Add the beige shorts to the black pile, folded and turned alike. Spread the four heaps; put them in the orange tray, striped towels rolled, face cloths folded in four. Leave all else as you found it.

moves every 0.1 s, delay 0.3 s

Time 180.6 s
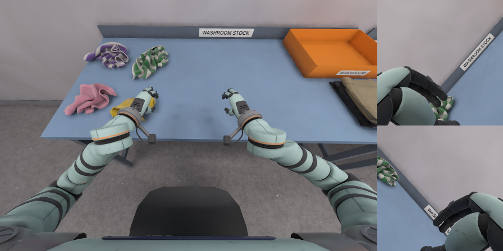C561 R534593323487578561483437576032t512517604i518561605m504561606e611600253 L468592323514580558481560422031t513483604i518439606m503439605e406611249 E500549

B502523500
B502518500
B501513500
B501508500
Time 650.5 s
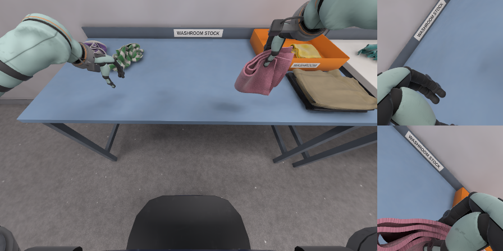C559 R558555340501600509512491599004t511524605i518540605m504541606e616521269 L432580347500600500474500403044t513489605i518432606m503432605e378549269 E500546

R522497496
R507498498
hold
hold
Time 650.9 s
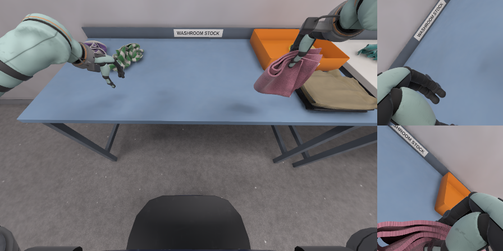C559 R575555338502600508525491597004t510524605i518540605m504541606e622522259 L432580347500600500474500403044t513489605i518432606m503432605e377549269 E500546

hold
hold
R499498499
hold
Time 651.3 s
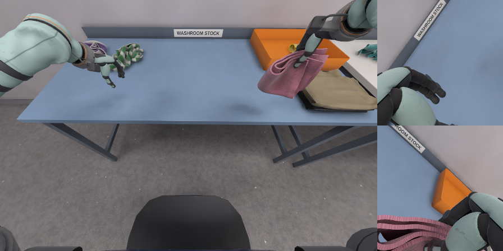C559 R577555338502600508526492596004t510524605i518540605m504541606e623522258 L432580347500600500474500403044t513489605i518432606m503432605e378549269 E500546

hold
hold
E495498
E475491
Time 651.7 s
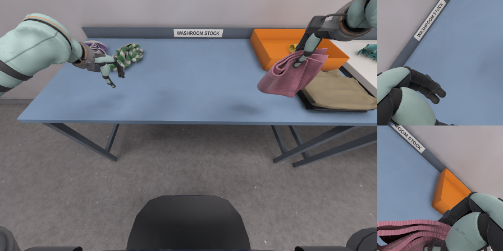C559 R577555338502600508526492596004t510524605i518540605m504541606e623522258 L432580347500600500474500403044t513489605i518432606m503432605e377549269 E500546

E443481
E410470
E387462
E381460
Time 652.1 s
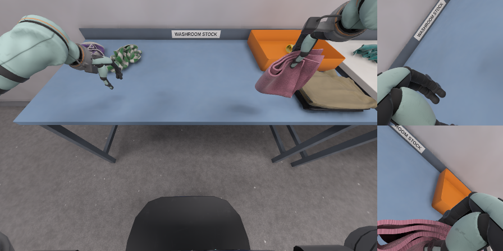C558 R573555340502600508523492597004t510524605i518540605m504541606e622522262 L429580345500600500477500403044t513489605i518432606m503432605e376549265 E498545

E392464
E420474
hold
hold
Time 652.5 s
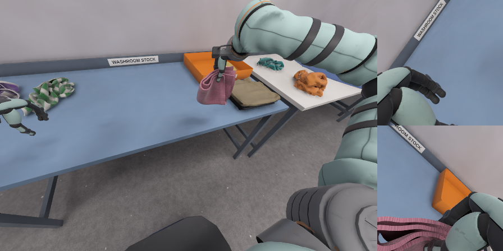C548 R521558359499600508480492598004t510524605i518540605m504541606e597526308 L387584303500600500519500402044t513489605i518432606m503432605e373552209 E473537

hold
hold
hold
hold
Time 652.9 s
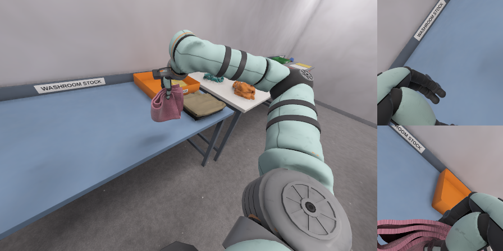C541 R485561359496600508455492589004t510524605i518540605m504541606e573528331 L372586270500600500545500411044t513489605i518432606m503432605e383555175 E457532

hold
B500499501
B500495504
B501488509
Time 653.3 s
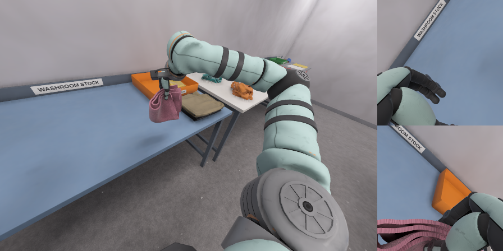C540 R485561359496600508454492589004t510524605i518540605m504541606e572528331 L371586269500600500546500411044t513489605i518432606m503432605e383555174 E457532

R503499500500501501500 B502479516
R504500502 B503471522
B505465527
B506458532
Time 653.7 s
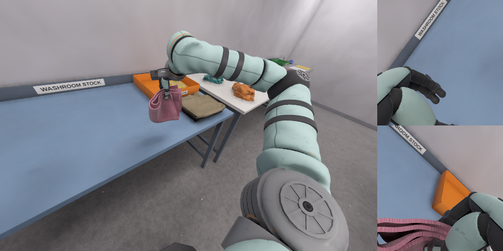C540 R485561359496600508454491589004t510524605i518540605m504541606e573528331 L372586269500600501546501411044t513489605i518432606m503432605e383555175 E457532

B506452536
R501499500 B507447541
B508442544
B508438547
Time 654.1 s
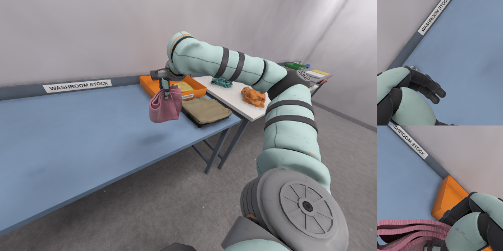C540 R485561359496600508455491589004t511523605i518540605m504541606e572528329 L372586269500600500546500411044t513489605i518432606m503432605e381555175 E457532

B509435550
B510433552
B510432552
B510432552
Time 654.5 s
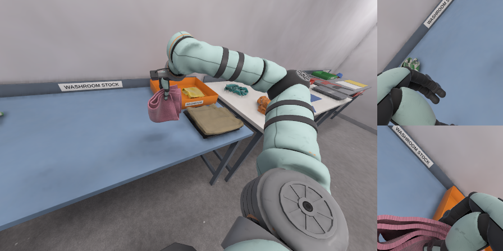C540 R485561359496600508455491589004t511523605i518540605m504541606e572528328 L371586269500600500546500411044t513489605i518432606m503432605e380555175 E457532

B510432552
B510434551
B509436550
B508439547
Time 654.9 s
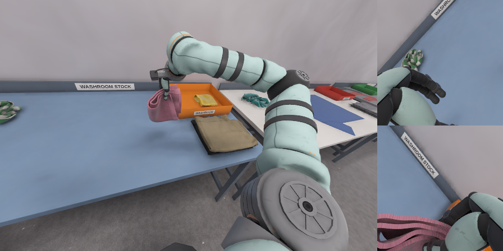C540 R484561359496600508455491589004t512523605i518540605m504540606e571528327 L371586269500600500546500411044t513489605i518432606m503432605e380555174 E457532

B508443543
B507449539
B506454535
B505460531
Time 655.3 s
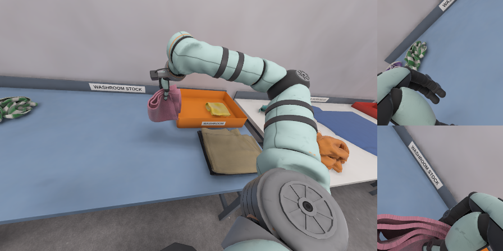C541 R485561359496600508455491589004t512523605i518540605m504540606e571528328 L371586269499600500546500411044t513489605i518432606m503432605e380555174 E457532

B504467526
B503474519
B502482513
B501490508
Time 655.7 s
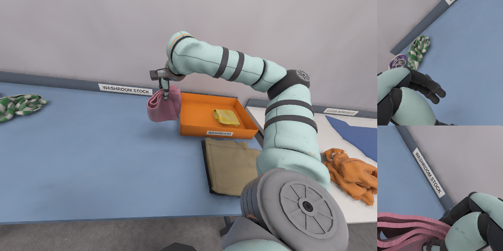C541 R484561359496600507455491589004t513523605i518540605m504540606e571528330 L371586269499600500545500411044t513489605i518432606m503432605e382555174 E457532

hold
hold
hold
hold
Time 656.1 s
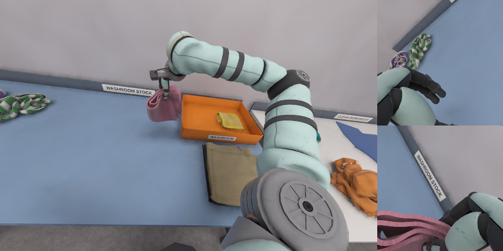C541 R484561359496600508455491589004t513523605i518540605m504540606e571528330 L371586268499600500545500411044t513489605i518432606m503432605e382555173 E457532

hold
hold
hold
hold
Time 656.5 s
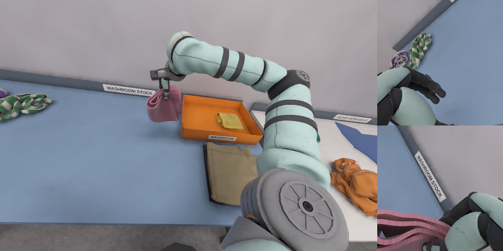C540 R485561359496600508455491589004t513523605i518540605m504540606e572528331 L372586269500600500546500411044t513489605i518432606m503432605e383555174 E457532

hold
hold
hold
hold
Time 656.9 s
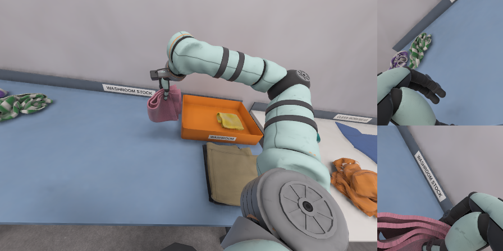C540 R485561359496600508455491589004t513523605i518540605m504540606e572528331 L371586269500600500546500411044t513489605i518432606m503432605e383555174 E457532

hold
hold
hold
R518499508499504500500
R536500518499508500500
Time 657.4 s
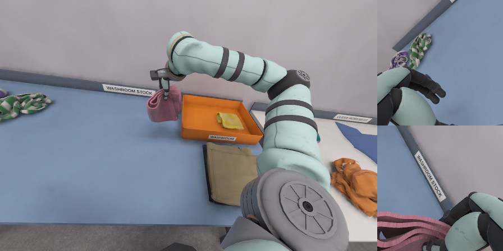C540 R485561359496600508455491589004t513523605i518540605m504540606e572528331 L371586269500600500546500411044t513489605i518432606m503432605e383555174 E457532

R543501521499509499500
R543501521499509499500
R542501521499509499500
R541501521499509499500
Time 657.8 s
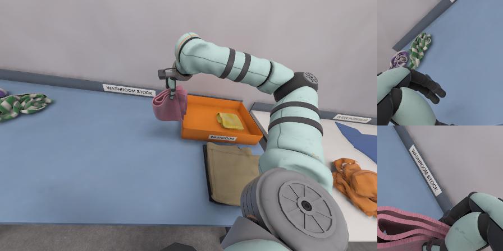C540 R492561363496600507461492592004t513523605i518540605m504540606e578529328 L372586269500600500545500411044t513489605i518432606m503432605e383555174 E457532

R541501521498509499500
R541501521498509500500
R541501520499509500500
R540502519499509499500
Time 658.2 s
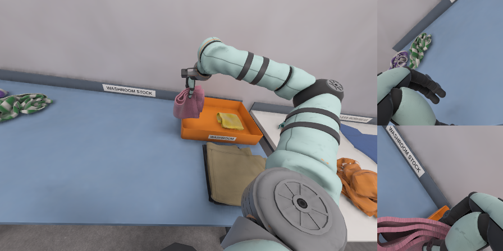C540 R511563373498600506474494596004t512523605i518540605m504540606e588529322 L371586269500600500546500411044t513489605i518432606m503432605e383555174 E457532

R531507515499509499500
R521514510499508499500
R517516507499508499500
R516517506499508500500
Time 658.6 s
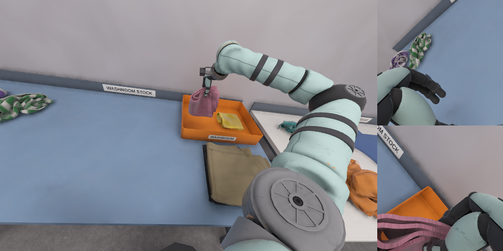C540 R529564382499600503487497599004t512523605i518540605m504540606e595529316 L371586269500600500546500411044t513489605i518432606m503432605e383555174 E457532

R516517506499507500500
R516516506499507500500
R510516503499505500500
R504517500
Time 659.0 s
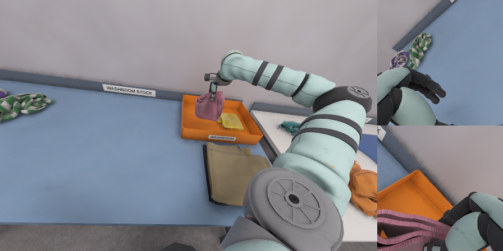C540 R538572387500600501499499600004t511523605i518540605m504540606e596529314 L371586269500600500546500411044t513489605i518432606m503432605e383555174 E457532

R501517499
R501516499500501500500
R501517499
R501516499
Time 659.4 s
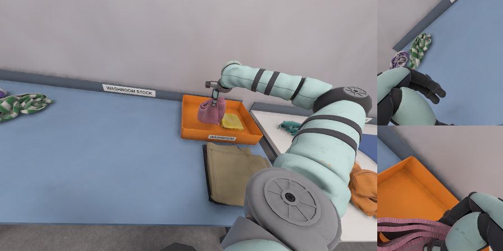C540 R542580389500600500506500600004t511523605i518540605m504540606e596529314 L371586269500600500546500411044t513489605i518432606m503432605e383555174 E457532

R501514503
R500513508
R500513510
R500512510
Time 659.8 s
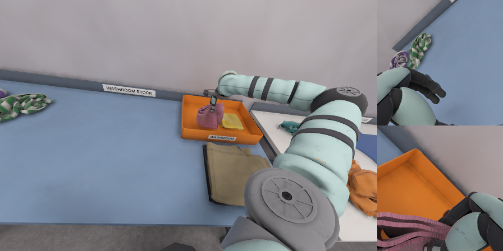C540 R542588389500600499507501600004t511523605i518540605m504540606e596530315 L371586269500600500546500411044t513489605i518432606m503432605e383555174 E457532

R500509512500501500500
R500508513499501500500
R500507513498500500500
R500507514498500500500
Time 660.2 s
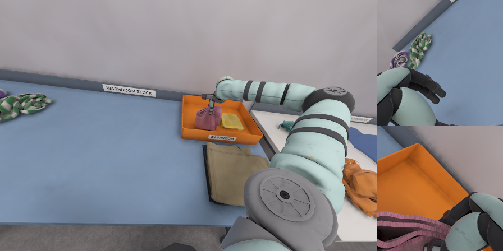C540 R542595393500600499507501600004t511523605i518540605m504540606e593532319 L371586269500600500546500411044t513489605i518432606m503432605e383555174 E457532

R500507514498500500500
R500508514498500500500
R500508513498500500500e486506511
R500508512e486504510
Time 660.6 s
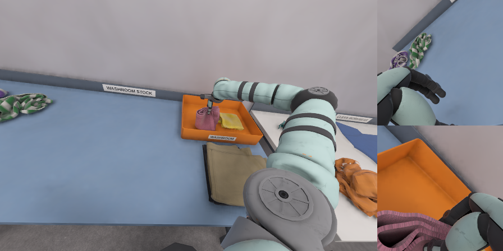C540 R542599400500600496508504600004t511523605i518539605m504540606e589535323 L371586269500600500546500411044t513489605i518432606m503432605e383555174 E457532

R500507512499500501500
R500508512498500501500
R500509512498500500500
R500508511499500500500
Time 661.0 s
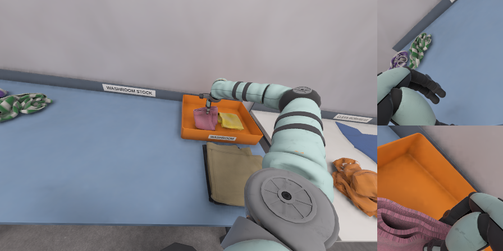C541 R542603406500600493508507599004t511523605i518539605m504540606e584537327 L371586269500600500546500411044t513489605i518432606m503432605e383555174 E457532

R500504506499500500500
hold
hold
hold
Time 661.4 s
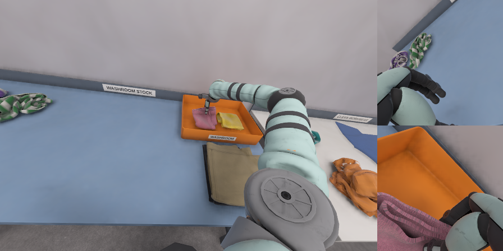C541 R542607411499599490507510599004t511523605i518539605m504540605e578540331 L371586269500600500546500411044t513489605i518432606m503432605e383555174 E457532

hold
hold
R499502504499499500500
R498505508498498500500
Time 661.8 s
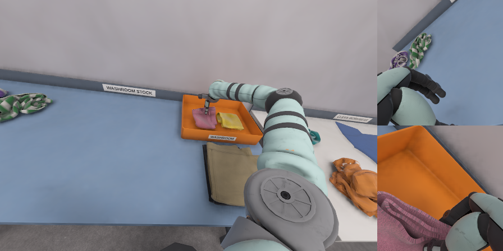C541 R542608412499599489507511599004t511523605i518539605m504540605e578541332 L371586269500600500546500411044t513489605i518432606m503432605e383555174 E457532

R497507509497498500500
R497507510497498500500
R498507510497498500500
R498507509497498500500
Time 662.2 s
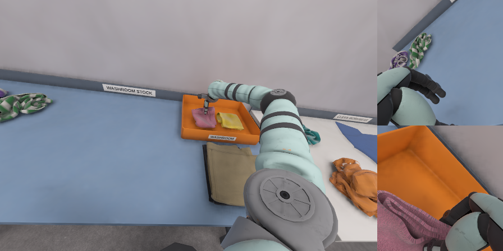C541 R541610415499599487506513599004t511523605i518539605m504540605e575543333 L371586269500600500546500411044t513489605i518432606m503432605e383555174 E457532

R497507509497498500500
R497507510497499500500
R496506511497499500500
R496506508496499500500
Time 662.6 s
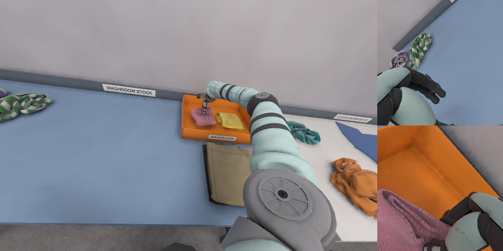C541 R540615420500598481502519598004t511523605i518539604m504540605e568548337 L372586269500600500546500411044t513489605i518432606m503432605e383555174 E457532

R498504502
hold
hold
R501498497
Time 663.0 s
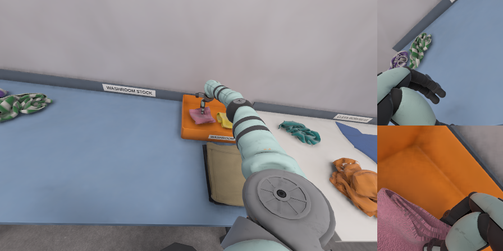C541 R539618424499597475501525597004t511523605i518539604m504540605e553557340 L372586269500600500546500411044t513489605i518432606m503432605e383555174 E457532

hold
hold
hold
hold
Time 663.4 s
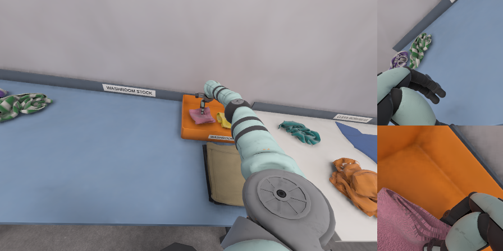C541 R539618424500597476501524597004t511523605i518539604m504540605e552558340 L372586269500600500546500411044t513489605i518432606m503432605e383555174 E457532

R500498497
R500498496
hold
hold
hold
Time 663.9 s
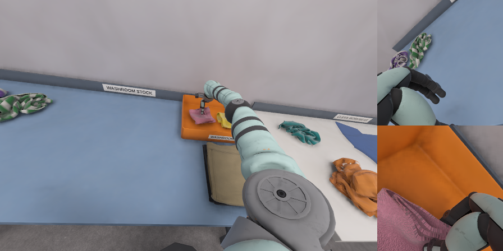C541 R538618424500597476501524597004t511523605i518539604m504540605e552558340 L372586269500600500546500411044t513489605i518432606m503432605e383555174 E457532

Rt507542478i497478486m501488492
Rt504525491i499496497m500503499
Rt502495499i500522502m500521501
Rt502480499i500531501m500530500
Rt502475499i499534499m500532498
Rt501478499i499524498m500521498
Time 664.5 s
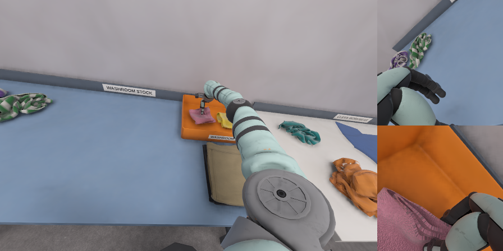C541 R539618424500597476501524597007t511524605i518542605m503544606e553558340 L372586269500600500546500411044t513489605i518432606m503432605e383555174 E457532

Rt500492500i500510499m500509499
Ri500501500m500501500
Rt499502500
Ri500498500
